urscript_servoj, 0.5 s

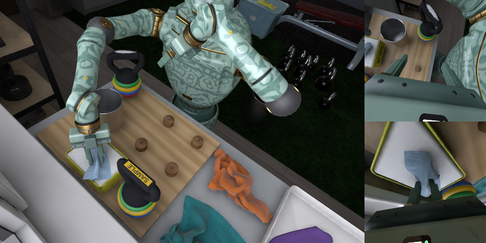R joints 126 8 -123 54 -70 64 -30, 731 -42 101, 26 30 -92, -75 66 0, 23. L joints 130 28 -65 111 154 -98 28, 386 -3 336, -7 -52 -85, -99 12 0, 87. Torso joints 151. Base. Camera 941 296 782, -59 -22 -77, -51 85 15
servoj([2.1906, 0.1319, -2.1437, 0.9439, -1.2183, 1.1129, -0.5294]) # right
rq_move(202) # right
servoj([2.2728, 0.4886, -1.1315, 1.9424, 2.6962, -1.7079, 0.4860]) # left
rq_move(53) # left
set_torso([0.151])
set_base([0.000, 0.000, 0.0000])

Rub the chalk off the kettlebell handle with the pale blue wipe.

servoj([2.1913, 0.1436, -2.1422, 0.9593, -1.2174, 1.1081, -0.5269]) # right
rq_move(255) # right
servoj([2.2729, 0.4881, -1.1317, 1.9410, 2.6966, -1.7086, 0.4856]) # left
set_base([0.000, 0.000, 0.0001])
